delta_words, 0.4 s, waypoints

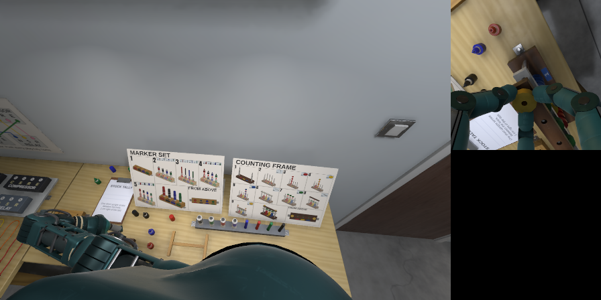R -415 753 183, 0 100 1, -92 0 -39, 20, tips 0 -20 151, 15 9 151, -16 9 151. Base. Head 25 52. Camera 1706, 0 79 62, 100 0 0

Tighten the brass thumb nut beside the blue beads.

R right 2 up 1 cw 2 open 5t500497500i502501500m499501500 B500500500 E499500
